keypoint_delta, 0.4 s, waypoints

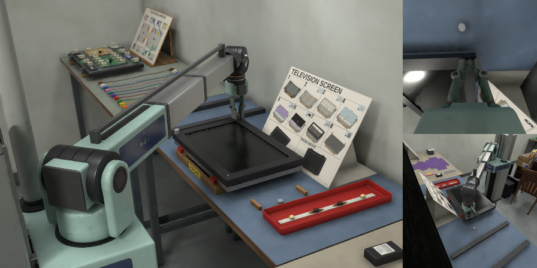R 90 742 1859, 0 100 1, 90 0 43, 17. Base. Camera 1632, -3 40 92, 100 6 0

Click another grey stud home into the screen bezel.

R500519500515500507485500493
